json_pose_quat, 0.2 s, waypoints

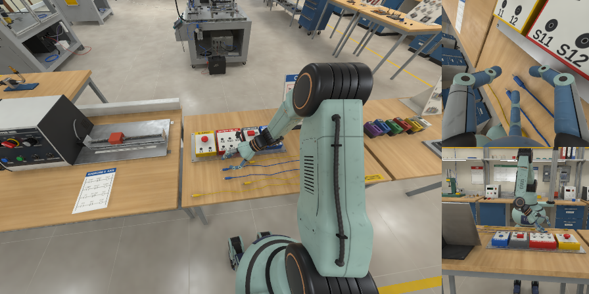R 425 105 57, 1 74 -67, 0 -67 -74, 54, tips 0 -35 147, 30 18 147, -30 18 146. Base. Camera 45 200 715, 58 -8 -81, -14 -99 0
{"arm": {"position": [0.425, 0.105, 0.057], "rotation": [0.403, -0.915, 0.003, -0.006], "gripper": 0.054, "thumb": [0.000, -0.035, 0.147], "index": [0.030, 0.018, 0.147], "middle": [-0.030, 0.018, 0.146]}, "base": [0.000, 0.000, 0.000]}

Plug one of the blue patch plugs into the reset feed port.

{"arm": {"rotation": [0.404, -0.915, 0.002, -0.006], "gripper": 0.051, "thumb": [0.000, -0.030, 0.147], "index": [0.026, 0.015, 0.147], "middle": [-0.026, 0.015, 0.146]}}
